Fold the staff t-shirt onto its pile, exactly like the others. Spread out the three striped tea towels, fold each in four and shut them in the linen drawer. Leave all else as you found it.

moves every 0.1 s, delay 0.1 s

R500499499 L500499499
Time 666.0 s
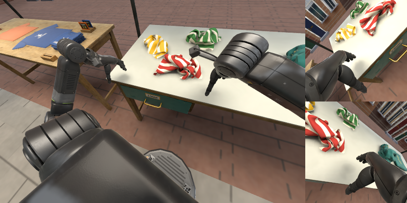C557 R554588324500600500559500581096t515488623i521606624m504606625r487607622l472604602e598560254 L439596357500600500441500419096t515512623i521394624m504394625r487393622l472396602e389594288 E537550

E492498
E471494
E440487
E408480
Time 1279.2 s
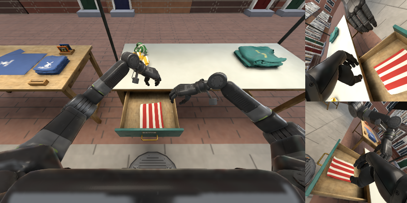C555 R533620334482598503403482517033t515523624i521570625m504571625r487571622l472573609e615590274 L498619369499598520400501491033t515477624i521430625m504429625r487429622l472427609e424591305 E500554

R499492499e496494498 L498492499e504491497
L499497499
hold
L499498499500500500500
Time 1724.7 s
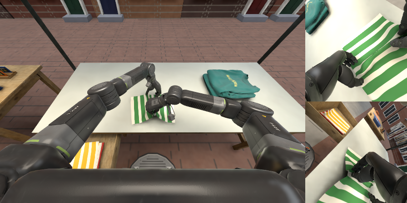C554 R498642331500598517400500500000t515536625i522551626m504551627r488547622l472549609e594589297 L497649372463593500407463499056t515489625i521417626m504417625r488418622l473415609e451579312 E500554

L498509498
L499506498500500500500
L499502498
hold
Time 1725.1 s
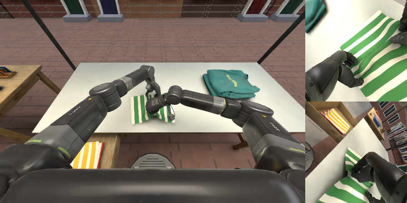C554 R498642331500598517400500500000t515536625i522551626m504551627r488547622l472549609e594589297 L496653372462593499407462499056t515489625i521417626m504417625r488418622l473415609e453580312 E500554

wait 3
Lt500498500i500502500m500503500r500503500l500504500
Lt500496500i500504500m500505500r500505500l500506500
Lt500496500i500504500m500505500r500505500l500506500
Lt500496500i500505500m500505500r500505500l500506500
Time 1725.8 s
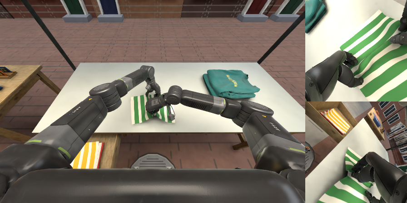C554 R498642331500598517400500500000t515536625i522551626m504551627r488547622l472549609e594589297 L496653372462593499407462499050t515486625i521421626m504422625r488422622l473421609e452580312 E500554

Lt500496500i500506500m500505500r500505500l500506500
Lt500496500i500506500m500505500r500506500l500506500
Lt500495500i500507500m500505500r500506500l500506500
Lt500495500i500507500m500505500r500506500l500505500
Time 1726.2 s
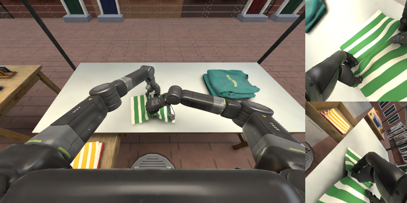C554 R498642331500598517400500500000t515536625i522551626m504551627r488547622l472549609e594589297 L496653372462593499407462499038t515481625i521428626m504428625r488429622l473428609e452580312 E500554

Lt500495500i500507500m500505500r500506500l500505500
Lt500495500i500507500m500505500r500506500l500505500
Lt500494500i500507500m500505500r500506500l500505500
Lt500494500i500507500m500505500r500506500l500505500
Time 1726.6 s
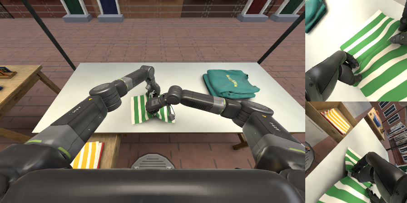C554 R498642331500598517400500500000t515536625i522551626m504551627r488547622l472549609e594589297 L496653372462593499407462499024t515475625i521437626m504434625r488436622l473435609e452580312 E500554

Lt500494500i500507500m500505500r500506499l500505500
Lt500494500i500507500m500505500r500506499l500505500
Lt500494500i500508500m500505500r500506500l500505500
Lt500494500i500508499m500505500l500505500
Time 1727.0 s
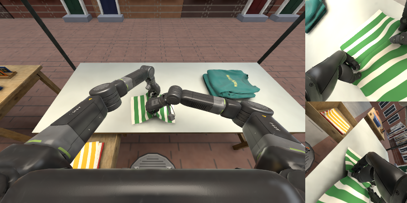C554 R498642331500598517400500500000t515536625i522551626m504551627r488547622l472549609e594589297 L496653372462593499407462499010t515468625i521445626m504441625r488444621l473441609e452580312 E500554

Lt500494500i500508498m500505500r500505500l500505500
Lt500493500m500506500r500505500l500505500
Lt500493499m500506500r500505500l500505500
Lt500490499m500506500r500505500l500505500
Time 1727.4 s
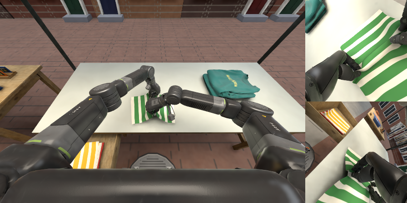C554 R498642331500598517400500500000t515536625i522551626m504551627r488547622l472549609e594589297 L496653372462593499407462499001t515464626i522449626m504446626r488450622l472447609e452580312 E500554

Lt500495498i499502499m500507499l500504500
Lt500487496i499506498m501504498
Lt502475491i498514495m501507496
Lt503465484i497520491m501508494
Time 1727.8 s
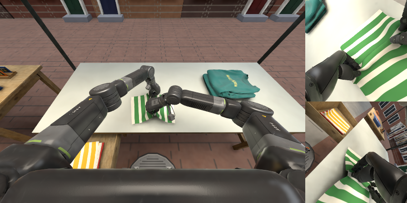C554 R498642331500598517400500500000t515536625i522551626m504551627r488547622l472549609e594589297 L496653372462593499407462499000t515463626i522448626m504449626r488453622l473451609e452580312 E500554

Lt504463482i497521490m501510494
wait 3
Lm501510495
hold
hold
L499495500501500498500
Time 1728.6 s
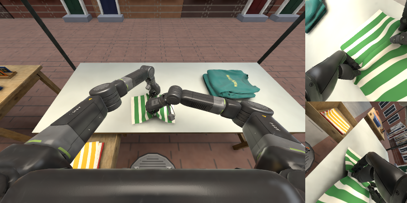C554 R498642331500598517400500500000t515536625i522551626m504551627r488547622l472549609e594589297 L496653372463593499407463499000t515462626i522448626m503448626r488453622l473451609e452580312 E500554

L500491501501500496500
L499486501502500495500
L499484501502501494500
L499483502502501493500
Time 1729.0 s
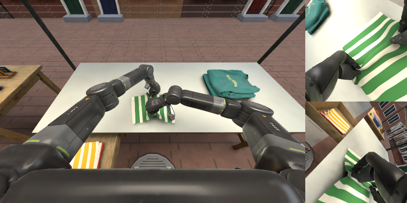C554 R498642331500598517400500500000t515536625i522551626m504551627r488547622l472549609e594589297 L496650373467594501406467499000t515462626i522448626m503448626r488453622l473451609e448580312 E500554

L501483502502500493500
L500483502503500493500
L500483502503500493500
L500486502502500494500
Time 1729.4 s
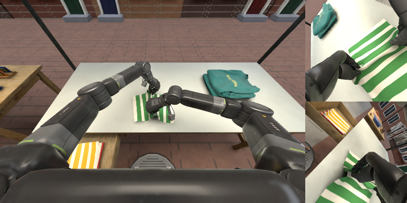C554 R498642331500598517400500500000t515536625i522551626m504551627r488547622l472549609e594589297 L497643374477597505403477499000t515462626i522448626m503448626r488453622l473451609e439580313 E500554

L500489501501500495500
hold
hold
hold
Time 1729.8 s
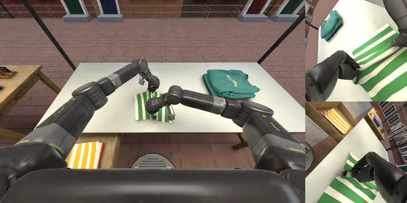C554 R498642331500598517400500500000t515536625i522551626m504551627r488547622l472549609e594589297 L497640375483598507402483498000t515462626i522448626m503448626r488453622l473451609e437580312 E500554

hold
R499493499499500500500 L500493499500500499500
R499486499 L500486499501500498500
R499479499498500500500 L499480499501500498500
R500476498498500500500 L499477499501501497500
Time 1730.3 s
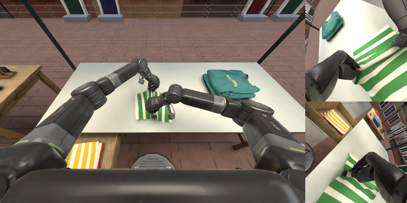C554 R498639331500599517400500500000t515536625i522551626m504551627r488547621l472549609e594588298 L497637375484598507401484498000t515462625i522448626m503448626r488453622l473451609e436579312 E500554

R500474499498500500500 L499475500501500496500e490490503
R500474500497500500500 L499475500501500496500
R500475499497500500500 L499475499501500497500
R499475499497500500500 L499475499501501497500
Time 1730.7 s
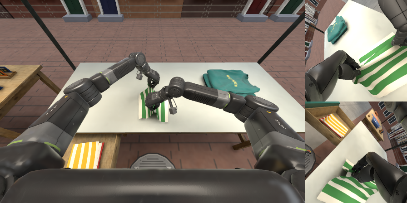C554 R498628331500599513400500500000t515536625i522551626m504551627r488547621l472549609e594582300 L497627375489599509401489498000t515462625i522448626m503449626r488453622l473451609e431575313 E500554

R499474499 L499475500501501497500
R499474499498500500500 L499476500501500497500
R500474499497499500500 L500475499501500496500
R500475499497500500500 L500475499501500496500
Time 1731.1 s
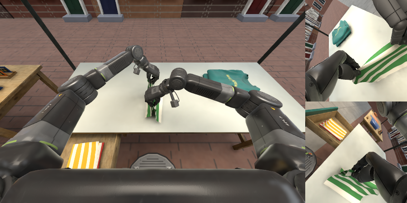C554 R498619331500599510400500500000t515536625i522551626m504551627r488547621l472549609e594579302 L498618375493599510400493499000t515462625i522448626m503449626r488453622l473451609e429573314 E500554

R499475499497500500500e499485506 L499475500501500497500
R499475499 L499477500501500497500
R500479499498500500500 L499480499501501497500
R500485498 L500485499
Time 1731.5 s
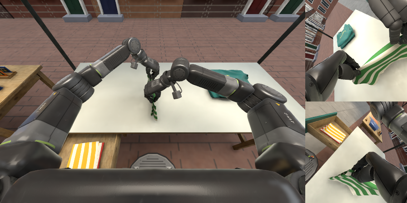C554 R498609331500600507400500499000t515536625i522551626m504551627r488547621l472549609e594573304 L498609376498599512400498499000t515462625i522448626m503449626r488453622l473451609e426570314 E500554

R500491499 L500491499500500499500
hold
hold
hold
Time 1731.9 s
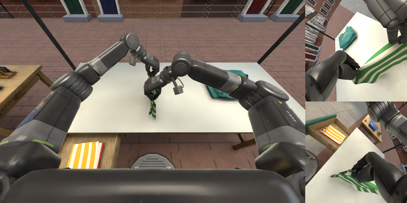C554 R498605331500600505400500499000t515536625i522551626m504551627r488547621l472549609e594571305 L498605376500599512400500499000t515462625i522448626m503449626r488453622l473451609e426569314 E500554

hold
hold
hold
hold
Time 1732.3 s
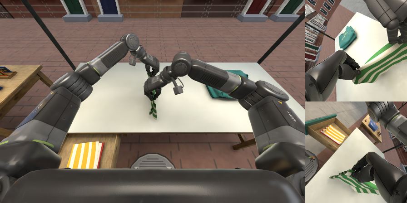C554 R498605331500600505400500499000t515536625i522551626m504551627r488547621l472549609e594572305 L498605376500599512400500499000t515462625i522448626m503449626r488453622l473451609e426569314 E500554

hold
hold
hold
B499500500
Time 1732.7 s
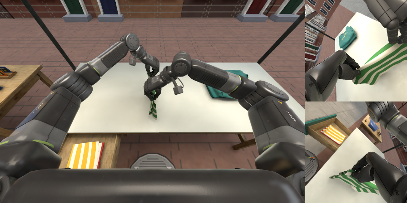C554 R498605331500600505400500499000t515536625i522551626m504551627r488547621l472549609e594572305 L498605376500599512400500499000t515462625i522448626m503449626r488453622l473451609e426569314 E500554

B492501500
B481502500
R499498495 B469503500
B458504501
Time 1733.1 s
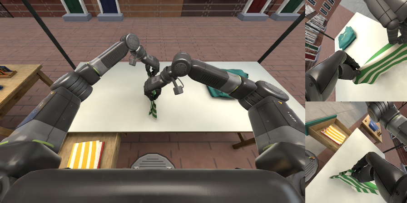C555 R498605330500600505400500499000t515536625i522551626m504551627r488547621l472549609e593571300 L498605374500599511400500499000t515462625i522448626m503449626r488453622l473451609e425569309 E500554

B450506501
B443506500
B439506500
B437507501
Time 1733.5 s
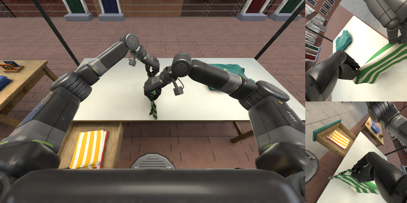C554 R498605330500600506400500499000t515536625i522551626m504551627r488547621l472549609e594571305 L498605375500599512400500499000t515462625i522448626m503449626r488453622l473451609e425569313 E500554

B437507501
B438507500
B444506500
B450505500
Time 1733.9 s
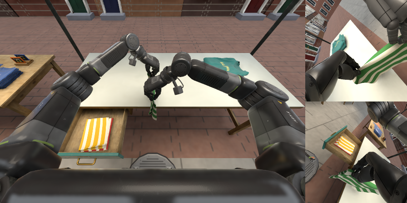C554 R498605331500600505400500499000t515536625i522551626m504551627r488547621l472549609e594572306 L498605376500599512400500499000t515462625i522448626m503449626r488453622l473451609e426569314 E500554

B460504501
B470503501
B481502500
B492502500
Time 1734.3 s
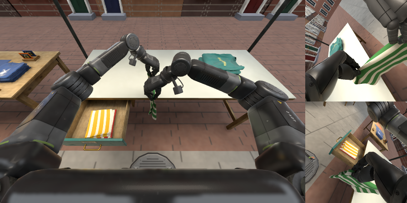C554 R498604332500600506400500499000t515536625i522551626m504551627r488547621l472549609e593572306 L498604376500599512400500499000t515462625i522448626m503449626r488453622l473451609e426569315 E500554

B498505500
B499512500
B497521500
R495498496500500499500 B496530500
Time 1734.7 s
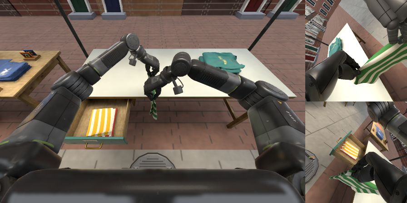C554 R498605331499600505400499500000t515536625i522551626m504551627r488547621l472549609e590572304 L497605376499599512400499499000t515462625i522448626m503449626r488453622l473451609e423569313 E500554

B494538500
B493545499
B492552499
B492557499
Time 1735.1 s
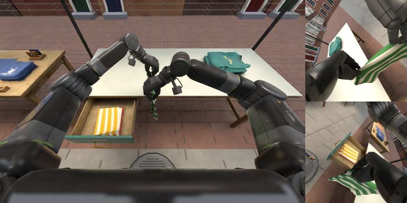C554 R497605331500600505400500499000t515536625i522551626m504551627r488547621l472549609e589571305 L497605375500599512400500499000t515462625i522448626m503449626r488453622l473451609e422569314 E500554

B491559500
B491562500
B491564500
B491564500
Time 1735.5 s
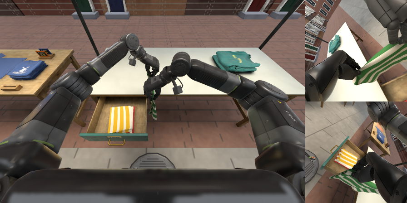C554 R498605331500600505400500499000t515536625i522551626m504551627r488547621l472549609e593571305 L498605376500599512400500499000t515462625i522448626m503449626r488453622l473451609e425569314 E500554

B490563500
B491561499
B492558499
B492553500
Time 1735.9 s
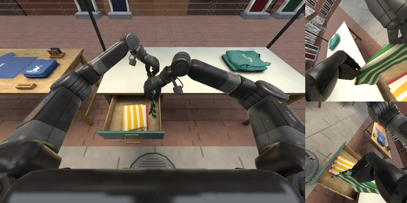C554 R498605331500600505400500499000t515536625i522551626m504551627r488547621l472549609e594571305 L498605376500599512400500499000t515462625i522448626m503449626r488453622l473451609e426569314 E500554

B493547500
B494540500
B495533499
B496524499
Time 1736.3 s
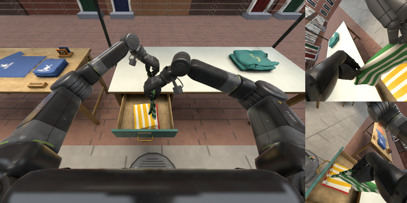C554 R499605331500600505400500499000t515536625i522551626m504551627r488547621l472549609e593571305 L498605376500599512400500499000t515462625i522448626m503449626r488453622l473451609e426569314 E500554

B498516500
B499507500
hold
hold
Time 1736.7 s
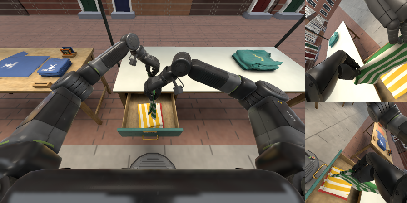C554 R499605331500600505400500499000t515536625i522551626m504551627r488547621l472549609e595572305 L498605376500599512400500499000t515462625i522448626m503449626r488453622l473451609e427569314 E500554

hold
hold
hold
hold
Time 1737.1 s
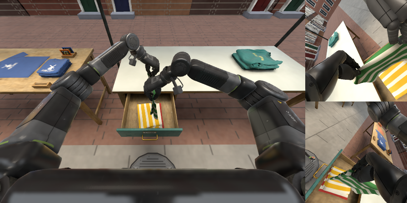C554 R498605331500600505400500499000t515536625i522551626m504551627r488547621l472549609e593571305 L498605376500599512400500499000t515462625i522448626m503449626r488453622l473451609e425569314 E500554

hold
hold
hold
R500499499
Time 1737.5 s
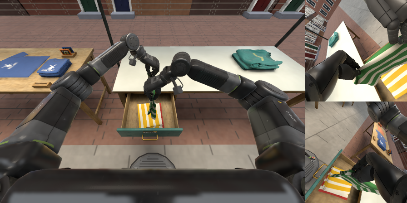C554 R498605331500600505400500499000t515536625i522551626m504551627r488547621l472549609e593571305 L498605376500599512400500499000t515462625i522448626m503449626r488453622l473451609e426569314 E500554

hold
hold
hold
hold
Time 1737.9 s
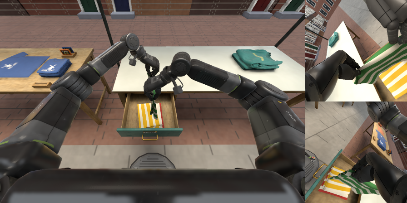C554 R498605331500600505400500499000t515536625i522551626m504551627r488547621l472549609e593571305 L498605376500599512400500499000t515462625i522448626m503449626r488453622l473451609e426569314 E500554

hold
hold
hold
hold
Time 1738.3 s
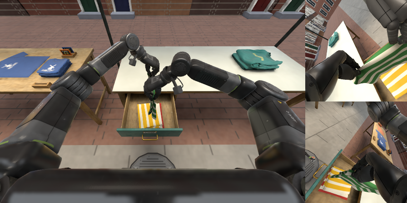C554 R498605331500600505400500499000t515536625i522551626m504551627r488547621l472549609e593571305 L498605376500599512400500499000t515462625i522448626m503449626r488453622l473451609e426569314 E500554

hold
hold
hold
hold
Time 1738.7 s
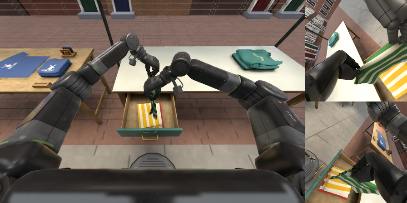C554 R498605331500600505400500499000t515536625i522551626m504551627r488547621l472549609e593571305 L498605376500599512400500499000t515462625i522448626m503449626r488453622l473451609e426569314 E500554

hold
hold
hold
hold
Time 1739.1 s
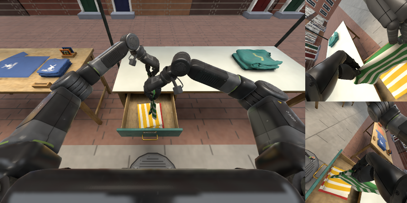C554 R498605331500600505400500499000t515536625i522551626m504551627r488547621l472549609e593571305 L498605376500599512400500499000t515462625i522448626m503449626r488453622l473451609e426569314 E500554

hold
hold
hold
hold
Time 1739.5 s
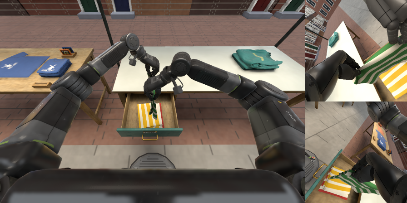C554 R498605331500600505400500499000t515536625i522551626m504551627r488547621l472549609e593571305 L498605376500599512400500499000t515462625i522448626m503449626r488453622l473451609e426569314 E500554

hold
hold
R506500498 L506499498
R513500498499500500500 L513500497501500500500
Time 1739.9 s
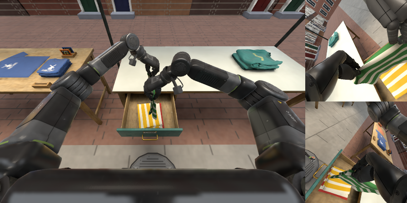C554 R498605331500600505400500499000t515536625i522551626m504551627r488547621l472549609e594572305 L498605376500599512400500499000t515462625i522448626m503449626r488453622l473451609e426569314 E500554

R519501497 L520501497
R523502497498500500500 L523502497501500500500
R525502497 L524502497501500500500
R525502497498500500500 L525501497502500500500
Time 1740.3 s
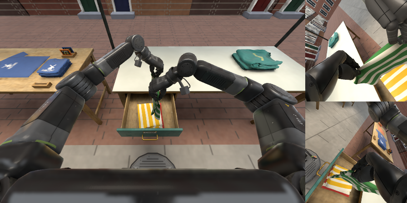C554 R506606330500600503400500499000t515536625i522551626m504551627r488547621l472549609e601572300 L506606375500599513400500499000t515462625i522448626m503449626r488453622l473451609e432569315 E500554

R524502496498500500500 L524501497
R524502497498500499500 L523501497
R520501497 L519501497501500499500
R514501498499500500500 L513500498
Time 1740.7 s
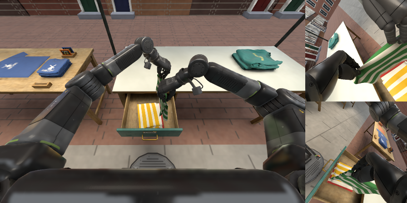C554 R516607330500600501400500499000t515536625i522551626m504551627r488547621l472549609e606572296 L515607374500599514400500499000t515462625i522448626m503449626r488453622l473451609e438569316 E500554

R506500498499500500500 L506500498501500500500
L501499499
hold
hold
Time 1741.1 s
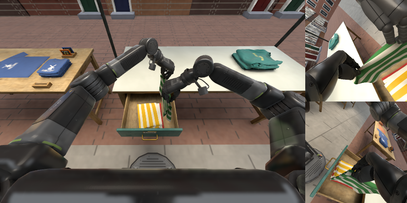C554 R519607329500600500400500499000t515536625i522551626m504551627r488547621l472549609e609572294 L519607374500599515400500499000t515462625i522448626m503449626r488453622l473451609e440569316 E500554

hold
hold
R499502499e499506500 L499502499e501505500
R499508499e498517500 L499508499e503516499
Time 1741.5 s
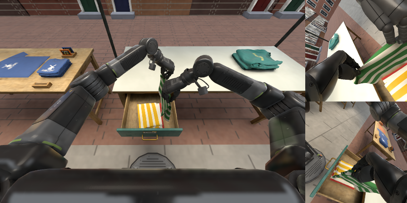C554 R520607329500600500400500499000t515536625i522551626m504551627r488547621l472549609e609573294 L519607374500599515400500499000t515462625i522448626m503449626r488453622l473451609e440570316 E500554

R499516498e497528500 L499516499e505528499
R499522498e496535500 L499522499e505534499
R499527499e496537500 L499527499e505537499
R499528499e497535500 L499527500e505535499
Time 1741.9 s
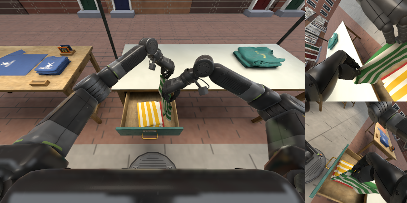C555 R520608328500600500400500499000t515536625i522551626m504551627r488547621l472549609e608576292 L519608373500599515400500499000t515462625i522448626m503449626r488453622l473451609e442573314 E500554

R499525499e498531501 L499525500e503532500
R499520499e498528502 L499520499e502528502
R499520498499500500500e498528503 L499520499e501528502
R498520499e499528503 L499520499e501528503
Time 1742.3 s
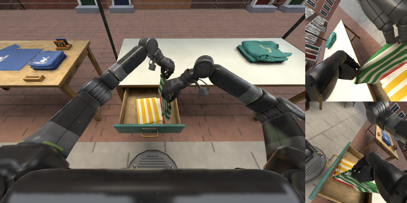C556 R520609326500600500400500499000t515536625i522551626m504551627r488547621l472549609e607580290 L519609371500599515400500499000t515462625i522448626m503449626r488453622l473451609e443577312 E500554

R499521499e499528503 L499521500e501529503
R499521499e499529503 L499521499e501529503
R499520498e499528503 L499519499e501528503
R499519498e499527504 L499517499e501528504
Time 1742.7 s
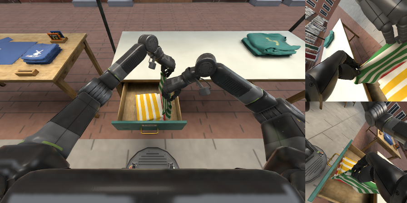C557 R520608322500600499400500499000t515536625i522551626m504551627r488547621l472549609e607582288 L519609367500599515400500499000t515462625i522448626m503449626r488453622l473451609e443580309 E500554

R499517499e499527505 L499517500e501528504
R499514499e499527506 L499514499e501527505
R499507499501500500500e499520505 L499506499e502520504
Re499510502 L499499499e503509502
